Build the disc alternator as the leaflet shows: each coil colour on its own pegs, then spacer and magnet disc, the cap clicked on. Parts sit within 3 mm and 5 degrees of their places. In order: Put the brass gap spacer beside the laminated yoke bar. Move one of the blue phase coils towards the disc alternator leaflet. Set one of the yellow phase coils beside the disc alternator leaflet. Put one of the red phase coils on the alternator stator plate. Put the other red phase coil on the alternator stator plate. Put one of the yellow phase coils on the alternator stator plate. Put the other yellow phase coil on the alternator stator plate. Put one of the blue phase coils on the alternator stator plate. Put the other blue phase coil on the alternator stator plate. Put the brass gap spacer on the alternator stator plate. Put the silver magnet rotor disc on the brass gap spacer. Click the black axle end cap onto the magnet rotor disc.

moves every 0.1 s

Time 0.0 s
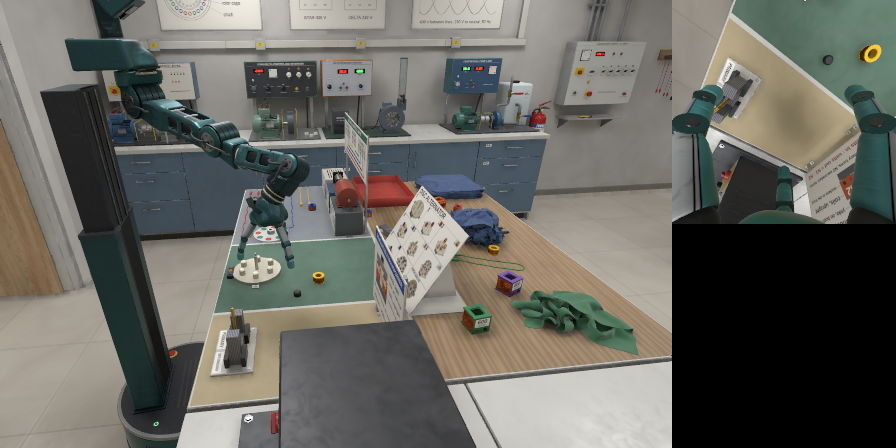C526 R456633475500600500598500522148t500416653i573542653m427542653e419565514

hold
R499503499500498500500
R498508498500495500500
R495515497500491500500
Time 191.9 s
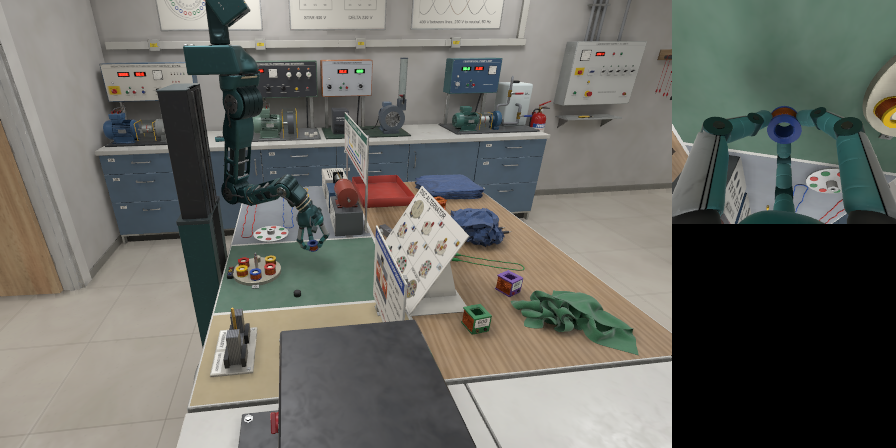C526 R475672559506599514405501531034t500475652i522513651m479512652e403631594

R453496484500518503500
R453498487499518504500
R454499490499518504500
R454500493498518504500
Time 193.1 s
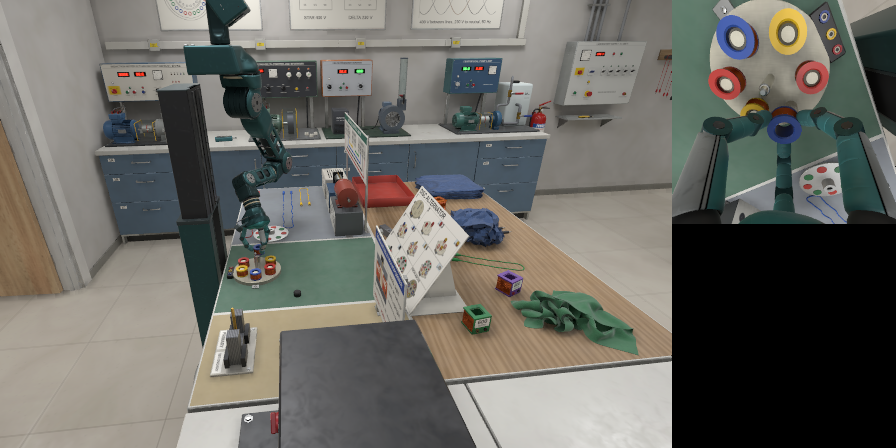C526 R428674556501600501447500585034t500475652i522513651m479512652e446614630

R493502503499503501500m526483485
Rm526483485
Rm526483484
R499500501m526483484
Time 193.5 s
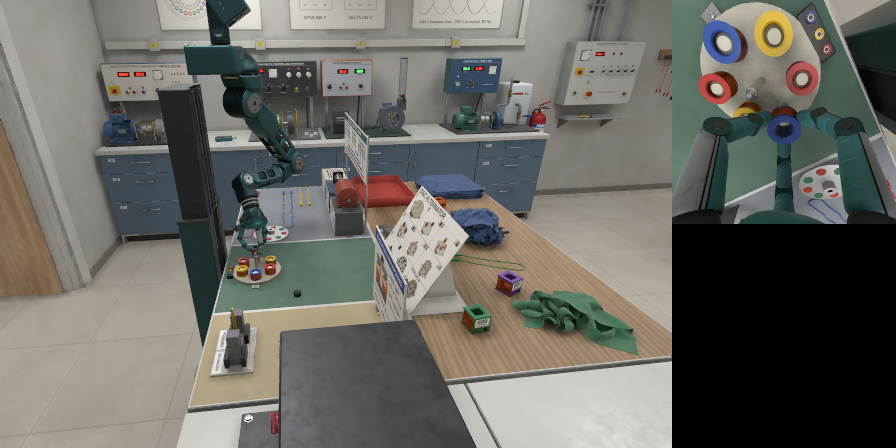C526 R426674556501600500449500586034t500475652i522513651m479512652e454613626

Rm526483484
Rm526483484
R501502500m526483484
R501506500m526483484
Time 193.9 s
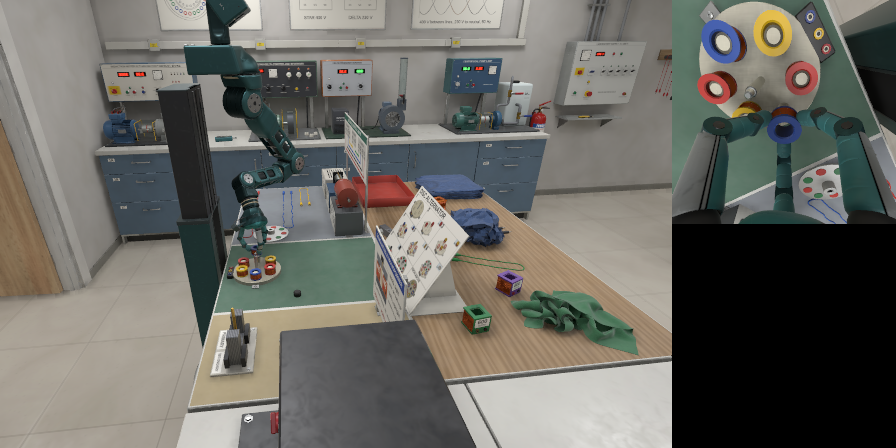C526 R426675557500600500449500586034t500475652i522513651m479512652e454613626

R501509500m526483484
R501510500m526483484
R500511500m525483484
R500512499m525483484
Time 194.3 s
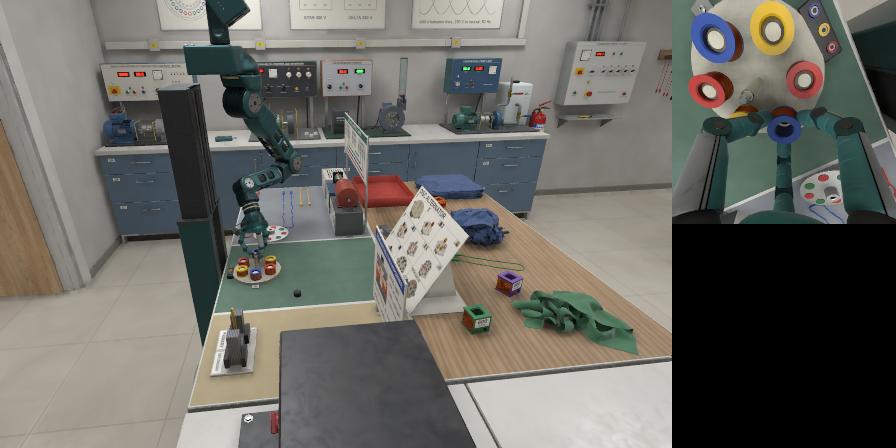C526 R426679557501600500449500586034t500475652i522513651m479512652e452614627

R500511499m525483484
R500509500m525483485
R500507500m525483485
Rm525483485
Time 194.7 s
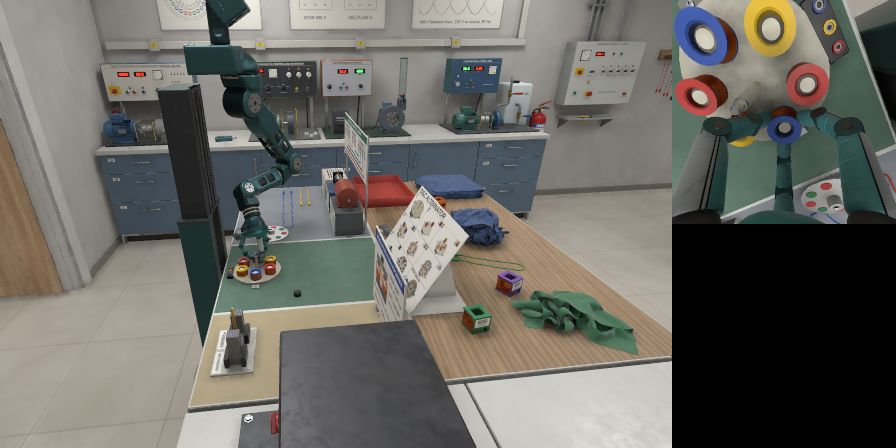C526 R426683557501600500449500586034t500475652i522513651m479512652e452614627

Rm525483485
Rm525483485
Rm525483485
Rt500513495i484491493m516489492
Rt500502499i497498499m503498499
R500499500t500499500i501500500m499500500
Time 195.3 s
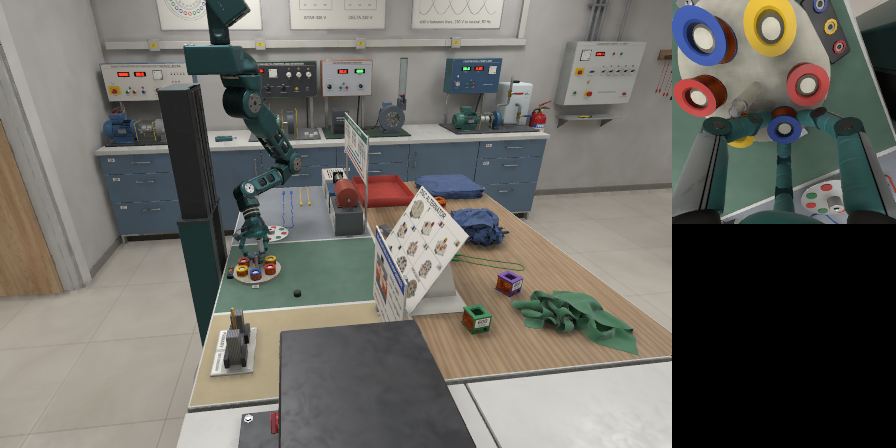C526 R426683556501600500449500586035t500474652i523513652m478512652e451614627

R500498500t500499500i501501500m499501500
R501495500t500499500i501501500m499501500
R503488499500499500500t500498500i502501500m499501500
R506483499501497500500t500495500i504502500m495503500
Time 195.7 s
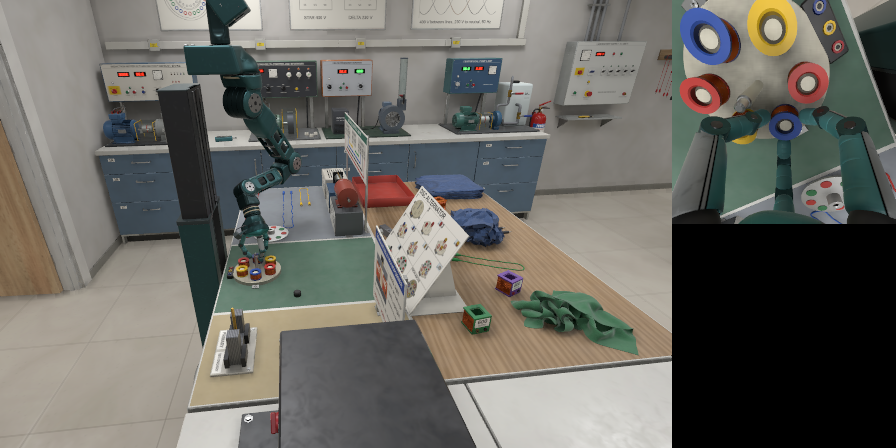C526 R427681556500600500449500586040t500472652i526515652m476514653e450614628

R511484498502494500500i504502500
R516488497502492499500i502501500
R518490495501491499500
R522491495502490499500t500499500
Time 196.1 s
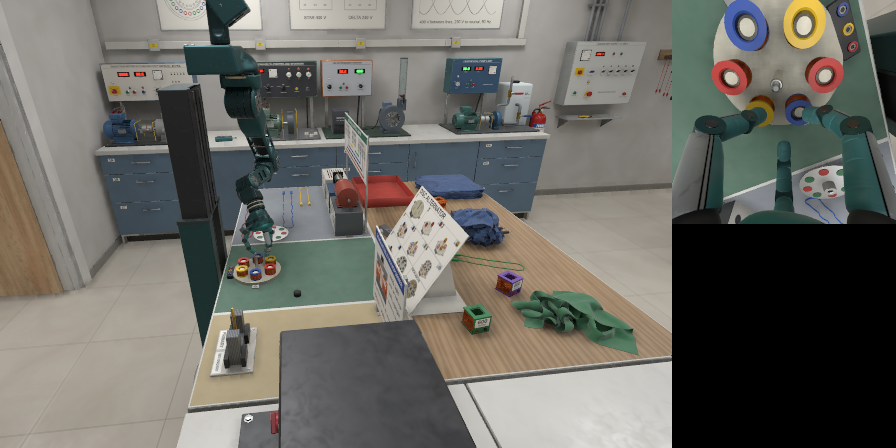C526 R433675555501600503440498580049t500468652i529517652m472516653e425615634

R529491494502487499500
R534491494503484498500
R538490495503482498500
R542489497503481498500
